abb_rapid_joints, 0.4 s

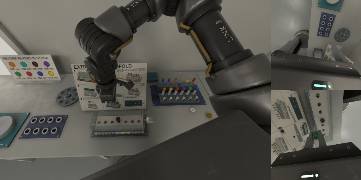R joints 117 3 -106 119 -64 18 136, 393 -25 220, 0 0 -100, -94 34 0, 15. L joints 156 49 -139 112 -83 38 -155, 420 419 380, -1 0 -100, 92 -39 0, 110. Torso joints 778. Base. Head -21 52. Camera 121 -27 627, 57 -22 -79, -36 -93 0
T_ROB_R: MoveAbsJ [117.3,2.7,-105.9,118.6,-64.3,17.5,135.7], vmax, fine, tool0;
T_ROB_R: g_MoveTo 15.5;
T_ROB_L: MoveAbsJ [155.5,48.8,-138.8,112.3,-83.0,37.7,-154.9], vmax, fine, tool0;
T_ROB_L: g_MoveTo 110.0;
Set_torso [778.1];
Set_base [0.0,0.0,0.0];
Set_head [-21.2,51.9];

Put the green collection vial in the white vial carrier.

T_ROB_R: MoveAbsJ [115.3,-11.3,-104.6,103.0,-65.0,19.8,135.3], vmax, fine, tool0;
T_ROB_R: g_MoveTo 11.6;
Set_head [-21.1,51.9];
